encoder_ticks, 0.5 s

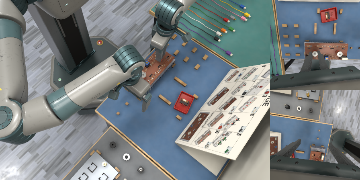R joints 89 39 -82 113 92 -97 -17, 551 -175 118, 0 0 -100, -100 -1 0, 128. L joints 87 24 -83 113 89 -97 -82, 521 52 96, 0 0 -100, 16 -99 0, 24. Torso joints 624. Base. Camera 767 -409 920, -25 31 -92, 76 65 0
3065,2496,1111,3333,3099,946,1858,128,3035,2322,1106,3332,3062,948,1112,24,624,0,0,2048

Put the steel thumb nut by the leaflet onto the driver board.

3064,2496,1111,3333,3098,946,1858,128,3032,2323,1109,3332,3061,948,328,0,624,0,0,2048
